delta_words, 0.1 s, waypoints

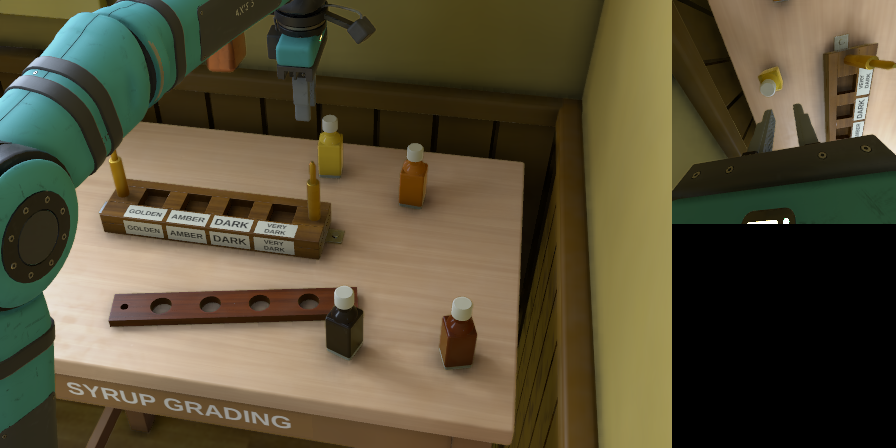R -52 631 946, 0 100 0, -17 0 -99, 27. Camera 761, -1 67 74, 100 1 0

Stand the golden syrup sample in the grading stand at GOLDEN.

R right 30 up 3 away 11 ccw 3 open 31
